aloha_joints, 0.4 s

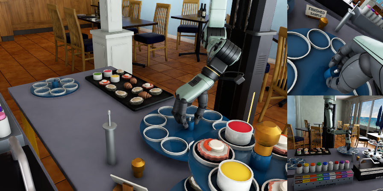R joints -65 3 98 -33 -83 63, 372 383 76, 0 0 -100, 100 1 0, 23, tips 20 34 149, 31 76 150, 8 75 150, -14 51 67. Torso joints 792. Base. Camera 741 1036 517, -27 -86 -43, -96 29 1
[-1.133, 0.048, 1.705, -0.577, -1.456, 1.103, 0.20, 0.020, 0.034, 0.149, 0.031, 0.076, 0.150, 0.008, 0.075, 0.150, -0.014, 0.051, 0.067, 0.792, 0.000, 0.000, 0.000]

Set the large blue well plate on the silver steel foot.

[-1.132, 0.048, 1.720, -0.576, -1.470, 1.093, 0.35, 0.020, 0.025, 0.148, 0.031, 0.087, 0.149, 0.008, 0.087, 0.149, -0.014, 0.049, 0.073, 0.792, 0.000, 0.000, 0.000]
